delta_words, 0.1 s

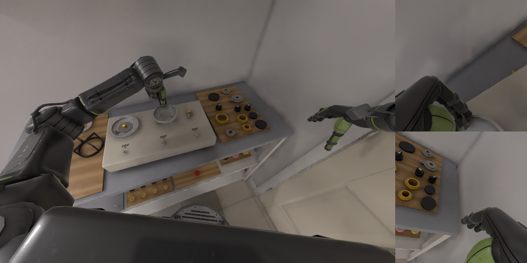R 409 355 261, -1 100 0, 10 0 99, 96, tips 15 -12 123, 21 106 124, 4 106 125, -13 107 122, -28 104 102. L -156 410 461, 3 100 -8, 33 -8 -94, 0, tips 14 -40 124, 23 -50 125, 5 -51 124, -10 -43 56, -22 -42 51. Base. Camera 544, 0 80 59, 100 0 0

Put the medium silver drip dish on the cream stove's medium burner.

R right 0t500500500 L left 4 down 1 ccw 1t506468483i494522488m500515491r500501500l500500500 B500500500
